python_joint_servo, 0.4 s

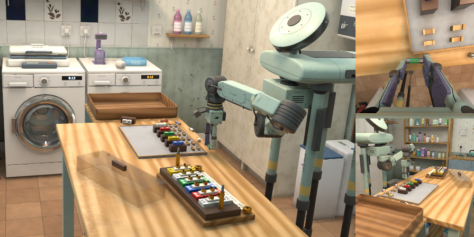R joints -76 109 59 142 55 93 -65, 477 -12 49, 0 0 -100, -12 -99 0, 37. Torso joints 605. Base. Camera 1213 1740 708, -30 -91 -28, -95 30 6
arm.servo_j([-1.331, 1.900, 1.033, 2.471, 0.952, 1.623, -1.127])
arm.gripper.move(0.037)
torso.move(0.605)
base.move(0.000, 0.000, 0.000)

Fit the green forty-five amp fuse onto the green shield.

arm.servo_j([-1.442, 1.829, 1.031, 2.277, 1.012, 1.789, -0.542])
arm.gripper.move(0.028)
